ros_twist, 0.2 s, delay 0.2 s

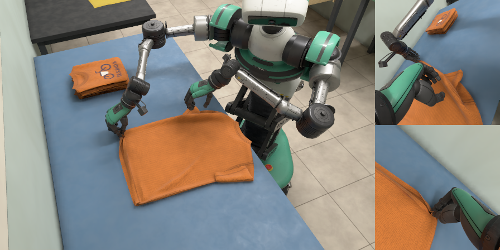R 667 -339 822, -1 0 -100, 82 -57 0, 0, tips 14 41 125, 21 49 125, 3 48 126, -12 47 122, -28 49 109. L 422 -129 891, 0 0 -100, -39 92 0, 32, tips 15 -23 124, 21 -70 125, 4 -71 125, -13 -71 121, -27 -73 110. Base. Camera 1213 332 1753, -57 -37 -73, -54 84 0

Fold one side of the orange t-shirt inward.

right_twist: {linear: {x: 0.000, y: 0.000, z: 0.000}, angular: {x: 0.00, y: 0.00, z: 0.00}}
right_gripper: {position: 0.000}
right_thumb: {thumb_x: 0.000, thumb_y: 0.000, thumb_z: 0.000}
right_index: {index_x: 0.000, index_y: 0.000, index_z: 0.000}
right_middle: {middle_x: 0.000, middle_y: 0.000, middle_z: 0.000}
right_ring: {ring_x: 0.000, ring_y: 0.000, ring_z: 0.000}
right_little: {little_x: 0.000, little_y: 0.000, little_z: 0.000}
left_twist: {linear: {x: -0.050, y: -0.073, z: -0.083}, angular: {x: 0.01, y: 0.00, z: -0.05}}
left_gripper: {position: 0.032}
left_thumb: {thumb_x: 0.000, thumb_y: 0.000, thumb_z: 0.000}
left_index: {index_x: 0.000, index_y: 0.000, index_z: 0.000}
left_middle: {middle_x: 0.000, middle_y: 0.000, middle_z: 0.000}
left_ring: {ring_x: 0.000, ring_y: 0.000, ring_z: 0.000}
left_little: {little_x: 0.000, little_y: 0.000, little_z: 0.000}
cmd_vel: {linear: {x: 0.000, y: 0.000}, angular: {z: 0.00}}
